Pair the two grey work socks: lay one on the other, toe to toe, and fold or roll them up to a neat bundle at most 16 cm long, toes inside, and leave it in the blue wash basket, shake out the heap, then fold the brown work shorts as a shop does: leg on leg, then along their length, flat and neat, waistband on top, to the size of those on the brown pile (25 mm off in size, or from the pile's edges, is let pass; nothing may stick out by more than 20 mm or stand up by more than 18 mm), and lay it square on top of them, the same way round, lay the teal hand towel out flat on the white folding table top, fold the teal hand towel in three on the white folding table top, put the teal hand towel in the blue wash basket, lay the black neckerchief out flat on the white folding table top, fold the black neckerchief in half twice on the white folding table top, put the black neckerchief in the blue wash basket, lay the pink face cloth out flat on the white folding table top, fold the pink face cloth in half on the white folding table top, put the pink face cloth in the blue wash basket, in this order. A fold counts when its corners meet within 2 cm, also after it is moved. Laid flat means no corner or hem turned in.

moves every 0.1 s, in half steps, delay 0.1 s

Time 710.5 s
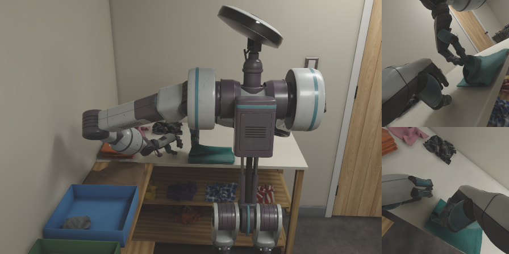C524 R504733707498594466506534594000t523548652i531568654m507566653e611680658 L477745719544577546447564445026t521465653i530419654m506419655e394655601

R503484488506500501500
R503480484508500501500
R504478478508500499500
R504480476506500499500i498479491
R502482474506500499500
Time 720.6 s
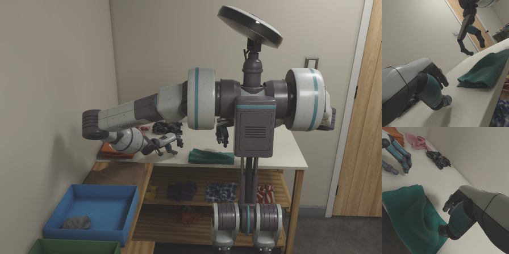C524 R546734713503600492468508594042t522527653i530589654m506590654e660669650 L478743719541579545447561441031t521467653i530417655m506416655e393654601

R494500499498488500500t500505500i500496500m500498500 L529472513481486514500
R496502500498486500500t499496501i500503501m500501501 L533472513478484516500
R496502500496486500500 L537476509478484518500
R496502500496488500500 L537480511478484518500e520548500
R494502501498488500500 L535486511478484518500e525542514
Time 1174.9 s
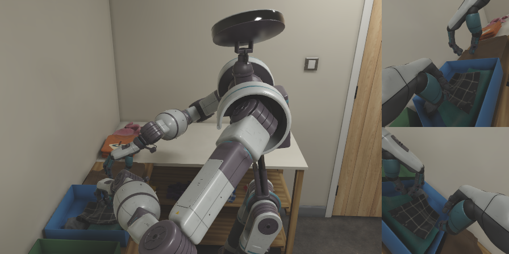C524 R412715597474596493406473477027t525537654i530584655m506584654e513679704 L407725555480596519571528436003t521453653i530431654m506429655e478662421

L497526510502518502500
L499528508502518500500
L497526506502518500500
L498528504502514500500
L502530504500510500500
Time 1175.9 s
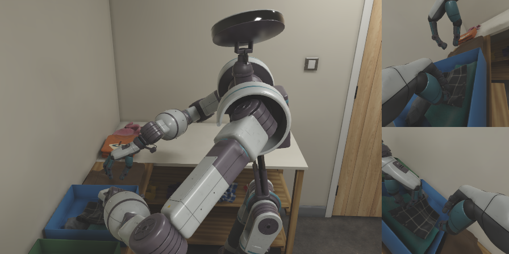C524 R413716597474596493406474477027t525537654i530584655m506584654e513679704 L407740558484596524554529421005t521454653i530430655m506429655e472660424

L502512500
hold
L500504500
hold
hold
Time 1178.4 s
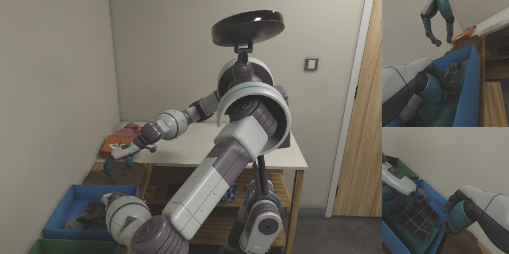C524 R412715597474596493406473477027t525537654i530584655m506584654e513679704 L410743558484596524552529420005t521454653i530430655m506429655e474662424

hold
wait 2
L502498500
L504498500
hold
L504500498
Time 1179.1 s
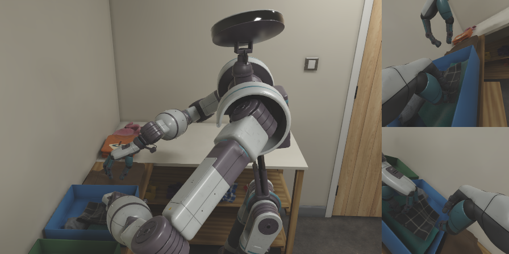C524 R412715597474596493406473477027t525537654i530584655m506584654e513679704 L411743558484596524552529420005t521454653i530430655m506429655e474662423

L504498498
L504498498
L504498498
hold
L502500500
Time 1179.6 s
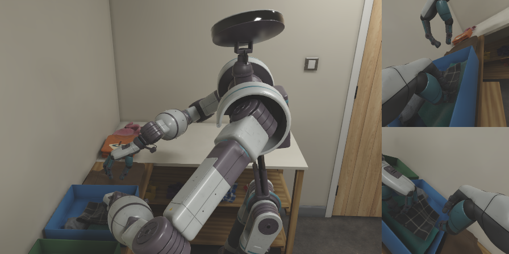C524 R412715597474596493406473477027t525537654i530584655m506584654e513679704 L412743557484596524552529420005t521454653i530430655m506429655e475662423

hold
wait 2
L500498500
L500496498
L500492498
L500490498
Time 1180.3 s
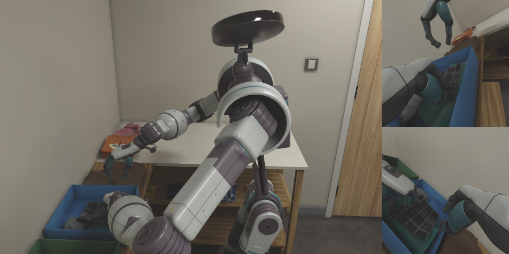C524 R412715597474596493406473477027t525537654i530584655m506584654e513679704 L412742557484596524552529420005t521454653i530430655m506429655e475661422

L500486498
L498484498
L496484500
L496486500
L496488500
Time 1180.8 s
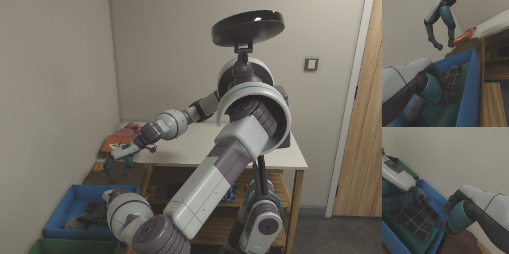C524 R412715597474596493406473477027t525537654i530584655m506584654e513679704 L411738557484596524552529420005t521454653i530430655m506429655e475659422

L496488500
L496490500
L496494500
hold
hold
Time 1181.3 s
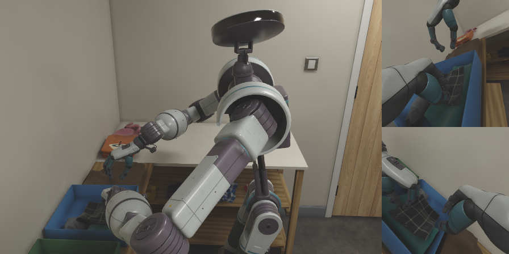C524 R412715597474596493406473477027t525537654i530584655m506584654e513679704 L411736557484596524552529420005t521454653i530430655m506429655e474658421

hold
L500502500
L500504500
L498506500
L496508502
L496512502
L498514502
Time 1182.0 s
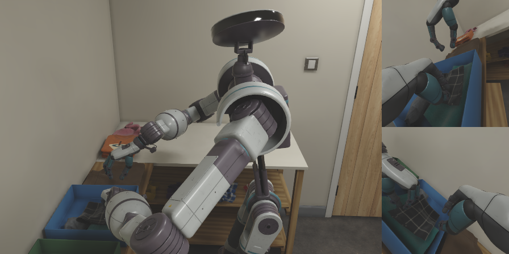C524 R412715597474596493406473477027t525537654i530584655m506584654e513679704 L410738557484596524552529420005t521454653i530430655m506429655e474658422

L498514502
L496514502
L496514502
L496512502
L498508502
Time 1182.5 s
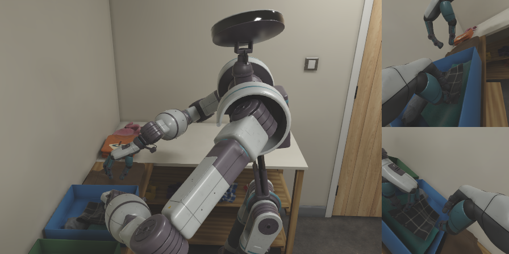C524 R412715597474596493406473477027t525537654i530584655m506584654e513679704 L409741557484596524552529420005t521454653i530430655m506429655e473661423

L498504500
L500502500
hold
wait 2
L500502500
hold
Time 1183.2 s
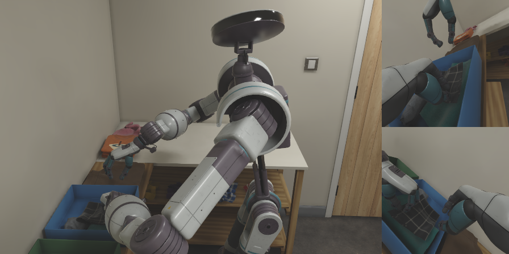C524 R412715597474596493406473477027t525537654i530584655m506584654e513679704 L409742557484596524552529420005t521454653i530430655m506429655e473661424

L500504500
L502504500
L502504502
L502504502
L502506500
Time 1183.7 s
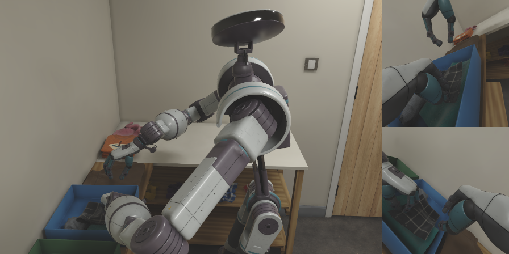C524 R412715597474596493406473477027t525537654i530584655m506584654e513679704 L409743558484596524552529420005t521454653i530430655m506429655e474662424

hold
L502502500
L504500500
L506500501
L506500499
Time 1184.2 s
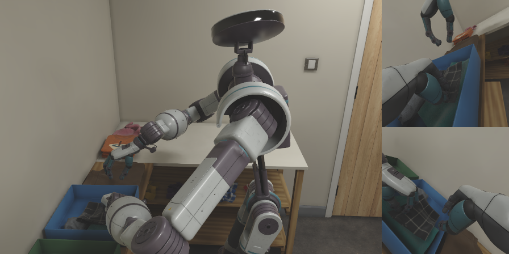C524 R412715597474596493406473477027t525537654i530584655m506584654e513679704 L410744558484596524552529420005t521454653i530430655m506429655e474662424

L506500499
L506500499
L506498501
L506500501
L506500499
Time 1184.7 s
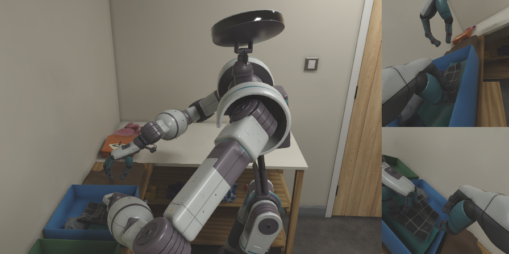C524 R412715597474596493406473477027t525537654i530584655m506584654e513679704 L411744558484596524552529420005t521454653i530430655m506429655e475663423

L506500499
hold
L502500500
hold
hold
hold
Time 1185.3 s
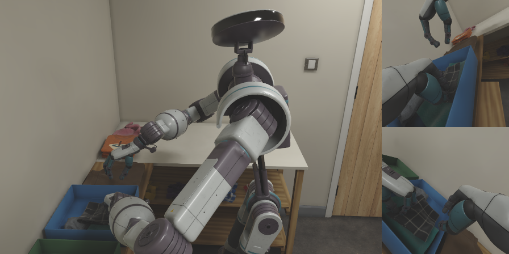C524 R412715597474596493406473477027t525537654i530584655m506584654e513679704 L413744558484596524552529420005t521454653i530430655m506429655e476663423

hold
L500496500
L500492500
L500488500
L500486500e496486498
L496482500e492484497
L492478501e492482499
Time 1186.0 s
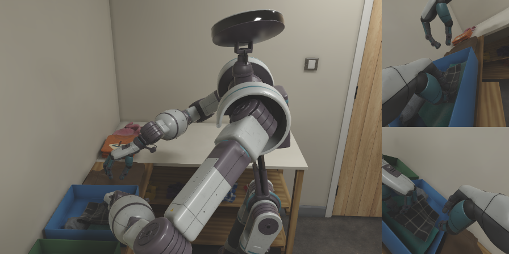C524 R412715597474596493406473477027t525537654i530584655m506584654e513678704 L412741557484596524552529420005t521454653i530430655m506429655e475660422

L488482501e490484501
L482478500e488482501
L482486498e486484501
L480486500e486486503
L480484500e488484503
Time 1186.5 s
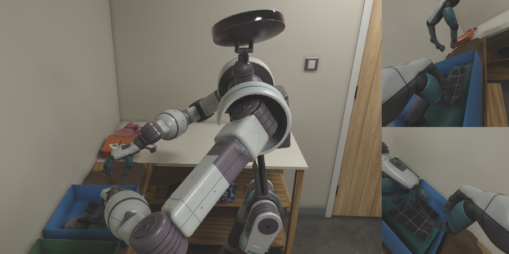C524 R413716597474596493406474477027t525537654i530584655m506584654e513679704 L409736557484596524552529420005t521454653i530430655m506429655e472657423

L482486500
L482490500
L480488500
L478488500
L478490500
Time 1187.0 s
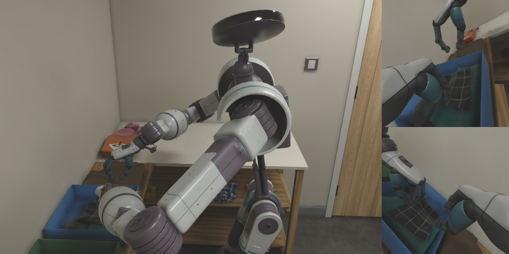C524 R412715597474596493406473477027t525537654i530584655m506584654e513679704 L404733557484596524552529420005t521454653i530430655m506429655e469653424

L478490500
L480492500
L478492502
L478492502
L478494502
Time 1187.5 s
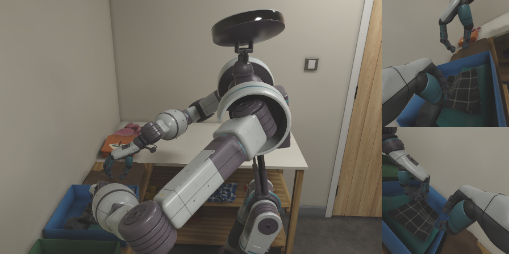C524 R412715597474596493406473477027t525537654i530584655m506584654e513679704 L398730558484596524552529420005t521454653i530430655m506429655e466650425

L480496500
L484498501
L490498499
L494498499
hold
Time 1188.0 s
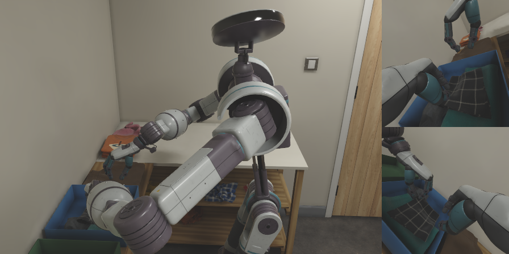C524 R412715597474596493406473477027t525537654i530584655m506584654e513679704 L394729558484596524552529420005t521454653i530430655m506429655e463648427

hold
hold
R494496501t496496500i500499500m500499500 L500492500500496500500t500503500i500497500m500497500
R485492507500498502500 L500482496502490500500t500507500i500493500m500494500
R475488510500496504500 L501472492502482502500t500510500i500490500m500491500
R469486513499496506500e493482509 L501466490502478502500t500510500i500490500m500490500
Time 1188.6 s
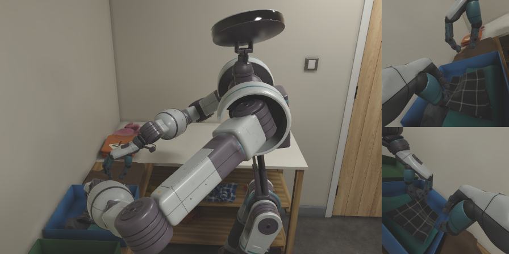C524 R410714598474596493407473476029t522534654i530583655m506583654e512677705 L393727557483596524556530423013t521459653i530425655m506425654e467651425

R464484517499496508500 L501460490504472502500
R464484519497496508500 L499458490504468504500
R466488517497498508500 L501464488503468506500
R469490515497498506500 L499466488501468506500e522532498
R473490512497498506500 L497470488501468506500e516530503
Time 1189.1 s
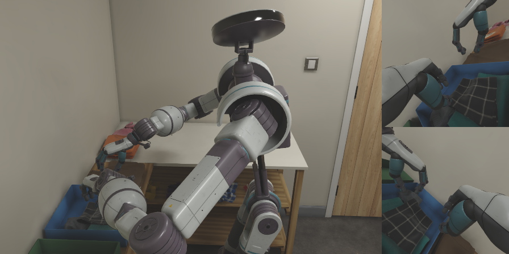C524 R401711602468594491410467473030t521533654i530583655m506583654e511674706 L393717554474594522573533440030t521467653i530417655m506417655e475661423

R473490514499498506500 L495472490501466506500e511530509
R475494512499498506500 L495474490501466506500e509532513
R475492512497498506500 L495474490501468506500e505530516
R479496510497498506500 L497482490501468506500e500532518
R483496509 L493484489501468506500
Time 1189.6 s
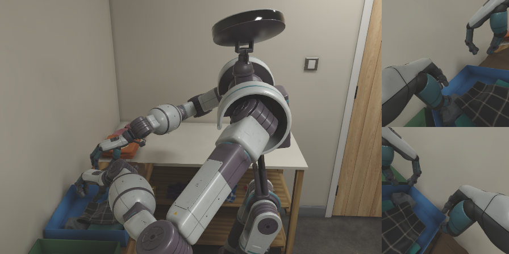C524 R394709605464593489412462472030t521533654i530583655m506583654e511673707 L392710551465593515585538464030t521467653i530417655m506417655e477668426

R487496507499498506500 L495488493501470506500
R490494505 L493490493502474504500
R494500503498500504500 L496498496500480504500
R496500502 L496500498500486502500
hold
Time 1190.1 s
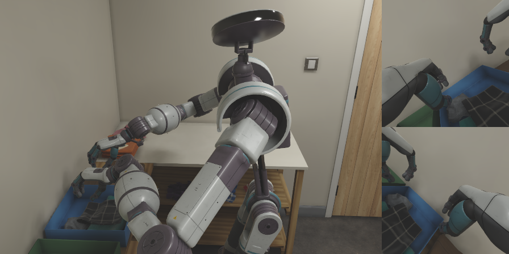C524 R392708606460591487414458472030t521533654i530583655m506583654e511673707 L390708549459591508589542484030t521467653i530417655m506417655e476675431

hold
L500500500
hold
hold
B501498495
B503496487
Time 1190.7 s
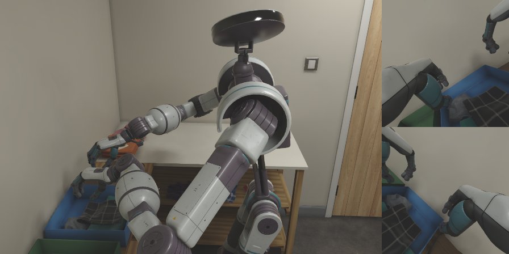C524 R392708607460591487413458472030t521533654i530583655m506583654e512673708 L390708549459591507590542486030t521467653i530417655m506417655e475675432

B506493477
B509489467
B511486458
B513483449
B515481442
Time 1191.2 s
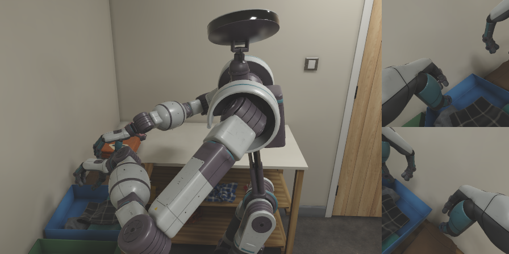C524 R395708633459591493411458483030t521533654i530583655m506583654e527673718 L386708576460591512587542475030t521467653i530417655m506417655e456675449

B516478435
B517476429
B519474423
B520473419
B520472417
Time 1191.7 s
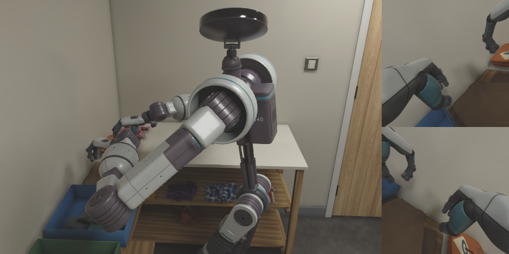C524 R412708685458591503409458507030t521533654i530583655m506583654e561673733 L388708632465591522578542453030t521467653i530417655m506417655e423675491

B520471415
B521471414
B521471415
B520472417
B519473419
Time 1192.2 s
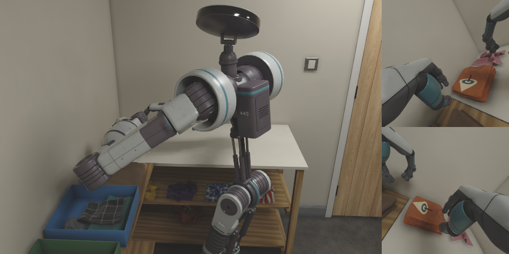C524 R448708738461591515416458534030t521533654i530583655m506583654e605673739 L410708695473591531560542432030t521467653i530417655m506417655e401675549

B519474423
B518476428
B516478434
B514480441
B513483449
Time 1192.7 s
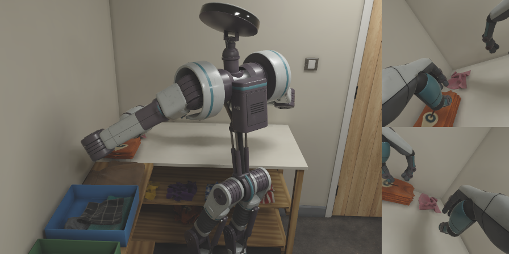C524 R489708772466591524427458554030t521533654i530583655m506583654e641673733 L441708739481591537541541419030t521467653i530417655m506417655e396675601

B511486457
B509489466
B506492476
B504495486
hold
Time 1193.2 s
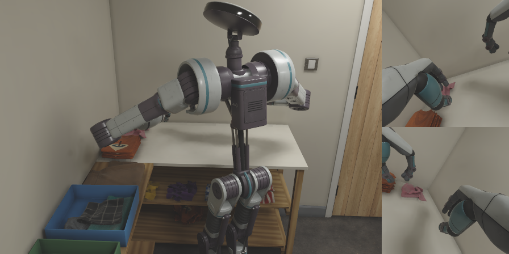C524 R510708783469591528433458562030t521533654i530583655m506583654e656673728 L459708756486591539532542415030t521467653i530417655m506417655e398675624

hold
hold
hold
hold
hold
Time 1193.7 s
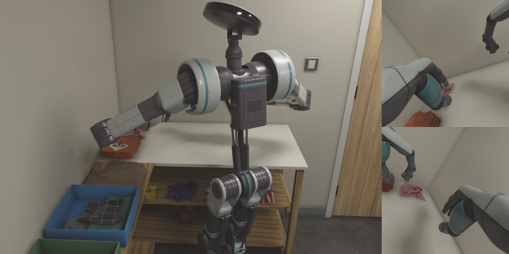C524 R509708783469591528433458562030t521533654i530583655m506583654e656673728 L458708756486591539532542415030t521467653i530417655m506417655e398675624

R489500507t500498500i500501500m500501500 L496500504t500502500i500498500m500498500
R477500514t500497500i500503500m500503500 L489500509t500503500i500497500m500497500
R460502521502498502500 L481502514500502500500t500503500
R447504529 L474504520
R437506537502496502500 L470508523502502500500
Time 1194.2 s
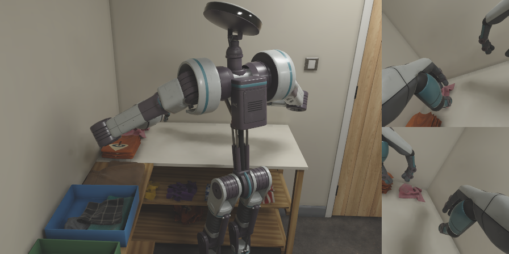C524 R502708787468590529433457561035t521530654i530586655m506586654e649676731 L455708759486591539531542415036t521470653i530414655m506414655e397674624

R430508540504496502500 L468510525502502500500
R426510540504496504500 L466512525502502500500
R426512538504498504500e430518522 L468512525502502500500e494490499
R426514538504498504500 L468514523502504500500
R429516536504496504500 L468518523
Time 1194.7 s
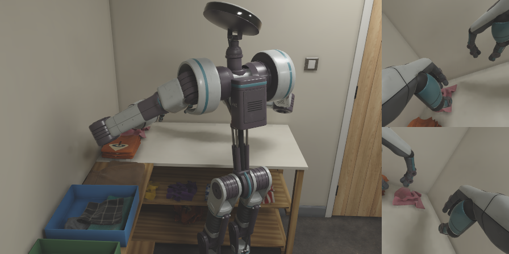C524 R483711797465589530433454558035t521530654i530586655m506586654e631680737 L447711766487590541529543414036t521470653i530414655m506414655e396672624

R429520534504496504500 L468520523502502500500
R429520532 L470522525502502500500
R429522530504498502500 L470524523
R429522532504496504500 L470524523502502500500
R431526530504496504500 L470524521502504502500
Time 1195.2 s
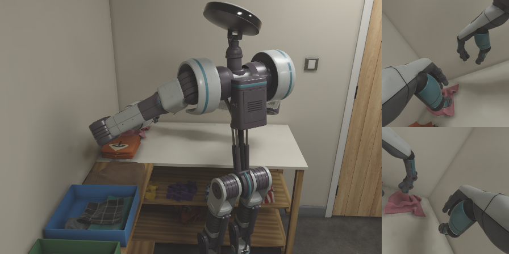C524 R465716806461587530432451555035t521530654i530586655m506586654e612684740 L439716772487590542527544414036t521470653i530414655m506414655e397673624

R431526528504496504500e429506506 L470526521e500498504
R431524526504498504500e429504504 L472526522502502500500e501498506
R433526526504498504500 L472526522502502500500
R434530524504496504500 L472528522502504500500
R434530524506496505500 L472530522502504500500
